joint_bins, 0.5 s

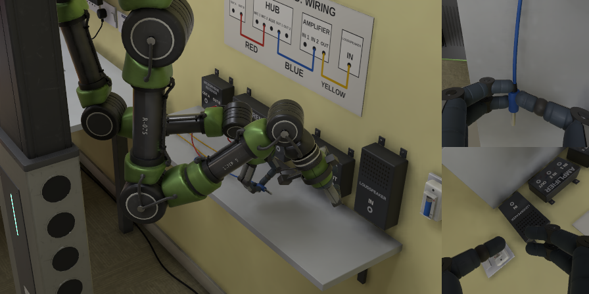R joints 42 -12 142 0 -98 -92, 410 -394 258, 72 22 -66, 23 82 53, 23, tips 0 -21 129, 12 19 131, -12 19 131. L joints -42 6 93 -25 -66 -135, 461 -77 45, 0 -6 -100, 100 -3 0, 3, tips 0 9 124, 12 -10 130, -12 -13 131. Torso joints 682. Base. Camera -520 -1276 1070, 50 71 -50, 82 -57 1

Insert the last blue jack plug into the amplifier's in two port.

128 128 128 128 128 128 47 128 128 128 128 128 128 128 128 128 128 128 130 128 126 127 0 128 128 128 128 128 128 128 128 128 128 128 128 128
